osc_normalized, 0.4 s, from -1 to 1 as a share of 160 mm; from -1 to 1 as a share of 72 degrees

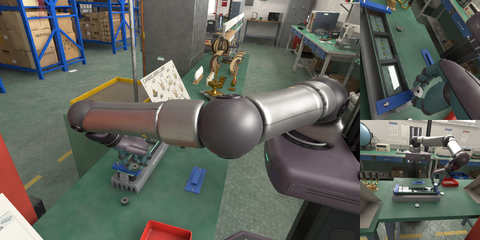R 529 133 916, 1 -1 -100, -73 -68 0, 17, tips 14 29 124, 24 60 126, 6 61 126, -10 43 56, -22 42 51. Base. Camera 258 587 1376, 24 -84 -49, -95 -30 4

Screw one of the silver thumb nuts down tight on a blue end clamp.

[-0.001, -0.004, -0.001, -0.003, -0.003, -0.647, 0.96, 0.000, 0.000, 0.000, 0.000, 0.000, 0.000, 0.000, 0.000, 0.000, 0.000, 0.000, 0.000, 0.000, 0.000, 0.000, 0.000, 0.000, 0.000]
